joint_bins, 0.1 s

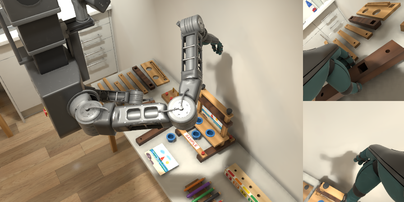R joints 99 41 -74 93 -111 88 -131, 619 -181 538, 0 0 -100, 100 0 0, 96, tips 15 -12 123, 21 106 124, 4 106 125, -13 107 122. L joints 6 6 -45 97 -26 -114 111, 389 110 47, -1 0 -100, -26 -97 0, 33, tips 15 -22 124, 23 -71 125, 6 -71 125, -10 -43 55. Torso joints 558. Base. Camera -115 -946 1366, 34 59 -73, 85 -53 -3

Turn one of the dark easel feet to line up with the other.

128 128 128 128 128 128 128 255 128 128 128 128 128 128 128 128 128 128 128 128 124 118 139 123 117 127 131 50 128 128 128 128 128 128 128 128 128 128 128 128 128 128 128 128
